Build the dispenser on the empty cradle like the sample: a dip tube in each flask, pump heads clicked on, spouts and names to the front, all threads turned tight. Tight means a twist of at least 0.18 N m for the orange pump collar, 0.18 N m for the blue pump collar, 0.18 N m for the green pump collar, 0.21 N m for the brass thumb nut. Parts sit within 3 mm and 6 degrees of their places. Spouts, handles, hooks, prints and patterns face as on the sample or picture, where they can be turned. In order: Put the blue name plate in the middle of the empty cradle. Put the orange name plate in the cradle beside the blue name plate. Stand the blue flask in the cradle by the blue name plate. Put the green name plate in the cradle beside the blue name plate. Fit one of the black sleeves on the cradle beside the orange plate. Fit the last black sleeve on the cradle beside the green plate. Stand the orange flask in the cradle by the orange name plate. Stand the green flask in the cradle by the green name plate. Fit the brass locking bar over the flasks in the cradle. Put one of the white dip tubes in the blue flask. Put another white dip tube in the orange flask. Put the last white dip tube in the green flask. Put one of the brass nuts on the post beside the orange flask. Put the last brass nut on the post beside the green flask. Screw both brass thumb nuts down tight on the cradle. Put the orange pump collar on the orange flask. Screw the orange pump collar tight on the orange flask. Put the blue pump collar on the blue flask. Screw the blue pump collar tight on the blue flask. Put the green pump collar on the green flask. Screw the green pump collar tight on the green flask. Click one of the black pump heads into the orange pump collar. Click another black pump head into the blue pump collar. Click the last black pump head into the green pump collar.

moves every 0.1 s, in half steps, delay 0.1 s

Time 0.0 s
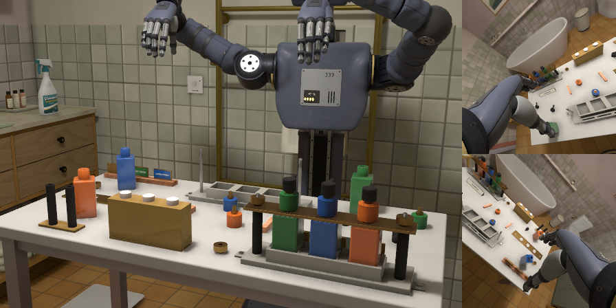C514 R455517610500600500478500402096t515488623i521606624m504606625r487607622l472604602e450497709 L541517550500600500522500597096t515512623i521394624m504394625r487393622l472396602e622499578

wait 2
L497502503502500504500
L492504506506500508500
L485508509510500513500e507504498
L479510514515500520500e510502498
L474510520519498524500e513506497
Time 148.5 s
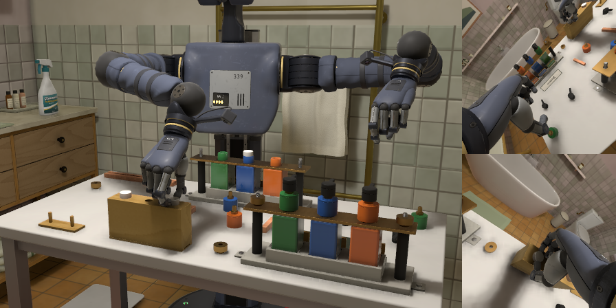C514 R468586495500600500460500409011t517527606i518563608m506544574r490540566l479539559e426527579 L580560523500600500562500579036t515488612i515418613m506457574r490460566l479461560e631529609

Rm500500497r500500497
R500490500t501509497i502490496m500500497r500500497l501501497
R500476500m500500497r500500497
R500456500m500500497r500500497l500500498
R500440500m500500497r500500497l500500498
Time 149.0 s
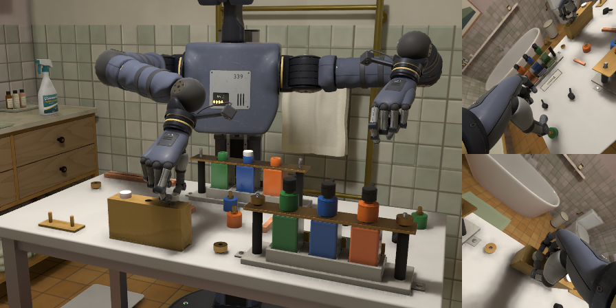C514 R468583495500600500460500408009t517529606i518563608m506544569r490540561l479540555e426526579 L580560523500600500562500579036t515488612i515418613m506457574r490460566l479461560e631529609

R499432502e501464506
R500428500m500500497r500501498l500501498e505458507
R500432500
R502440501m500500497r500501498
R510452510501496498500
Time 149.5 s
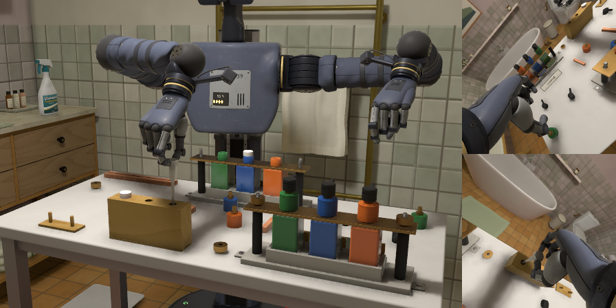C514 R469564495500600500460500408009t517529607i518563608m506544565r490541558l479540552e426517580 L580560523500600500562500579036t515488612i515418613m506457574r490460566l479461560e631529609

R525466526501490498500m500501498r499501499l500501499
R543478545500484500500
R561482565500478500500
R571484574500474500500r500502499l500501499e490476510
R575488576500474500500e495476509
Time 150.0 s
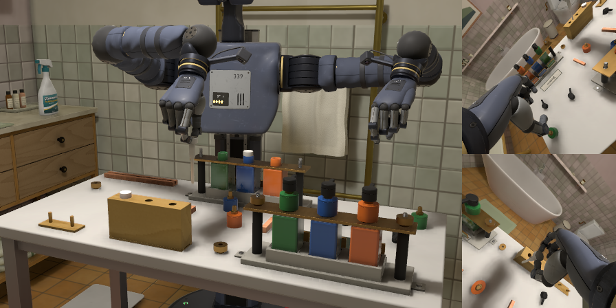C514 R480557506500600500473500404010t517529607i518563608m506545562r490541557l478541551e424511582 L580560523500600500562500579036t515488612i515418613m506457574r490460566l479461560e631529609

R575490576500474500500
R575492576502474501500
R573492575503472500500
R575494576501472498500e514486501
R575494576501472498500
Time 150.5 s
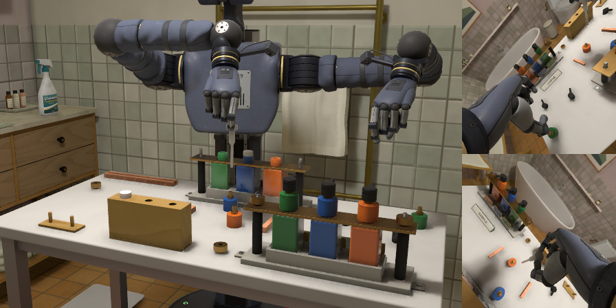C514 R500554527500600500498500400010t517529607i518563608m506545562r490543556l478542551e425507583 L580560523500600500562500579036t515488612i515418613m506457574r490460566l479461560e631529609

R575494576500474500500
R573494575500474500500
R571496574500474500500
R559498561501478498500e531490500
R541498541501484498500
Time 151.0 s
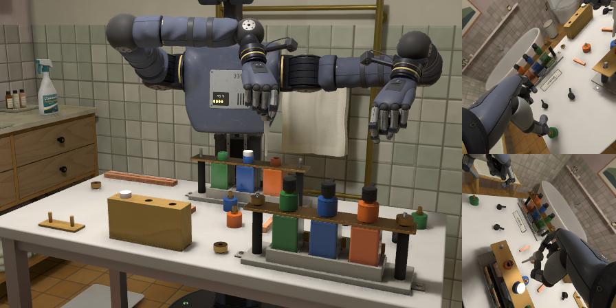C514 R520553547500600499523500403010t517529607i518563608m506545562r490543556l478542551e433504583 L580560523500600500562500579036t515488612i515418613m506457574r490460566l479461560e631529609

R522498523
R508498509
hold
R500500500500498500500
hold
